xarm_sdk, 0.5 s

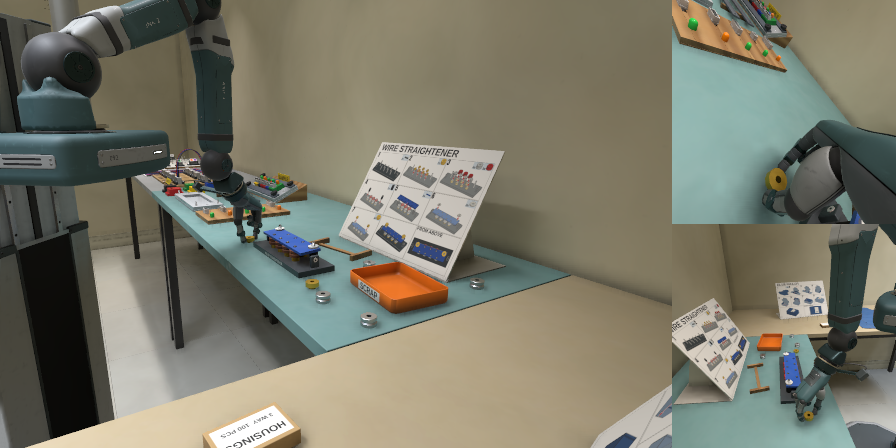R 227 400 17, 0 0 -100, 42 91 0, 17, tips 15 25 124, 15 68 126, 7 45 64. Base. Camera 631 -688 331, -14 96 -24, 99 15 0
arm.set_servo_cartesian([226.7, 400.1, 16.7, -179.8, 0.0, 155.4])
arm.set_gripper_position(148)
arm.move_thumb(15.0, 24.6, 124.1)
arm.move_index(15.0, 68.2, 125.6)
arm.move_middle(6.8, 44.5, 63.9)
base.move(0.0, 0.0, 0.0)

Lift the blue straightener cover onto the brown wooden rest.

arm.set_servo_cartesian([233.1, 394.9, 58.2, -180.3, -0.2, 154.4])
arm.set_gripper_position(222)
arm.move_thumb(14.9, 18.6, 124.1)
arm.move_index(15.0, 74.5, 125.6)
arm.move_middle(6.2, 43.6, 73.7)
base.move(-0.1, 0.0, 0.0)
